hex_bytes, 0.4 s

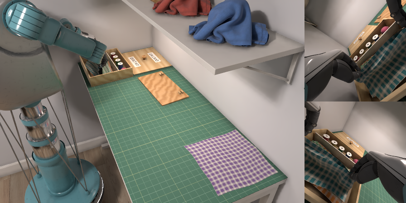R -324 691 1308, 4 99 13, 91 -8 40, 0, tips 15 41 123, 21 54 125, 4 53 124. L -407 684 1489, 4 99 13, -91 9 -40, 0, tips 15 -41 123, 21 -54 125, 5 -53 123. Base. Camera 1587, -2 59 80, 100 4 0

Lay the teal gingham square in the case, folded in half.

7F388B88E7B3802810FFF8008008008008008008008008008107768B38307EF7FDFFF800800800800800800800800800800800800
